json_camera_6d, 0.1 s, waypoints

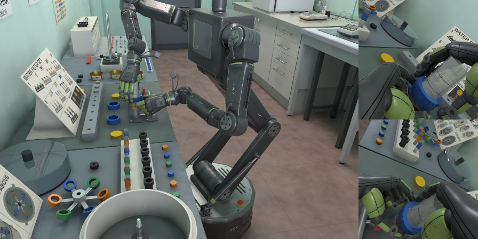R -201 -105 1306, -1 88 48, -23 46 -86, 68, tips 15 6 125, 21 88 126, 4 88 126, -12 88 121, -28 90 109. L -196 -79 1318, -88 -1 47, 43 -43 80, 29, tips 15 -18 124, 15 -79 125, 6 -45 62, -10 -43 56, -22 -42 51. Base. Camera 1409, 1 -88 -47
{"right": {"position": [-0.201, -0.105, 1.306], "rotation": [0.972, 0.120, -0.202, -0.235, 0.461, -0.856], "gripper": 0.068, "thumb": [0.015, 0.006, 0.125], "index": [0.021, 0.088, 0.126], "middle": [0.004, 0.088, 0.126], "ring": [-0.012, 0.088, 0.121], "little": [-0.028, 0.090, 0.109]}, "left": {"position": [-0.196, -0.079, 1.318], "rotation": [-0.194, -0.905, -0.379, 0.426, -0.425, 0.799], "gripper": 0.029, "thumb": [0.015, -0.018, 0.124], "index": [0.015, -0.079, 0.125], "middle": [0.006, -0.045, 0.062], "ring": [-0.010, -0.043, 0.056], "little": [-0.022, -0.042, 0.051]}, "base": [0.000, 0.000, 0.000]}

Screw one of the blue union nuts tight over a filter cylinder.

{"right": {"position": [-0.202, -0.105, 1.303], "rotation": [0.999, -0.009, 0.043, 0.042, 0.470, -0.882], "gripper": 0.068, "thumb": [0.015, 0.005, 0.125], "index": [0.021, 0.088, 0.126], "middle": [0.004, 0.088, 0.126], "ring": [-0.012, 0.088, 0.121], "little": [-0.028, 0.089, 0.109]}, "left": {"position": [-0.195, -0.080, 1.318], "rotation": [-0.193, -0.906, -0.378, 0.425, -0.424, 0.800], "gripper": 0.014, "thumb": [0.017, -0.036, 0.121], "index": [0.017, -0.060, 0.122], "middle": [0.006, -0.045, 0.063], "ring": [-0.010, -0.042, 0.056], "little": [-0.021, -0.041, 0.051]}, "base": [0.000, 0.000, 0.001]}
